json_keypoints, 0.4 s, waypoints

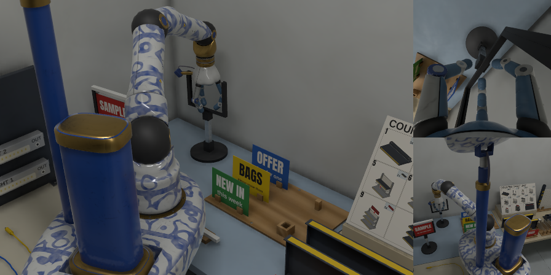R 634 63 176, 0 0 -100, 94 -35 0, 42, tips 0 -29 145, 25 14 146, -25 14 146. Base. Camera -1015 -550 1071, 81 30 -50, 33 -94 -4
{"arm": {"points": [634.4, 63.1, 295.8, 605.2, 74.0, 175.9, 663.1, 52.8, 175.7], "thumb": [0.0, -28.9, 145.5], "index": [24.6, 14.5, 145.7], "middle": [-25.3, 14.2, 146.0]}, "base": [0.0, 0.0, 0.000]}

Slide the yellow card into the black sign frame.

{"arm": {"points": [635.1, 62.5, 389.7, 603.5, 74.1, 269.9, 665.7, 51.2, 269.6], "thumb": [0.0, -31.3, 146.7], "index": [26.8, 15.3, 146.0], "middle": [-27.7, 15.9, 146.2]}}
